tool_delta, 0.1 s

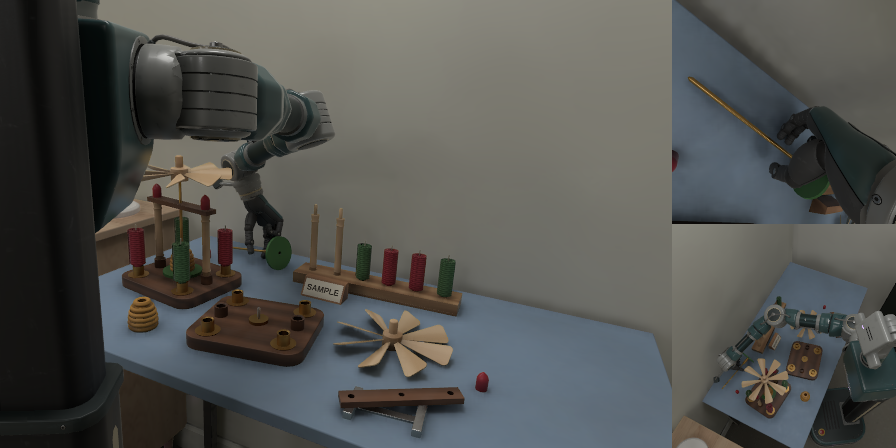R -170 419 1162, -1 85 -53, 62 41 66, 36, tips 15 22 125, 24 72 125, 6 72 125, -10 40 66, -21 39 60. Base. Camera 1248, 2 28 96, 100 -6 0

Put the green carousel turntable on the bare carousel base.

R500500494500500500489t500506500i500496500m500495500r500500500l501500500 B500500500
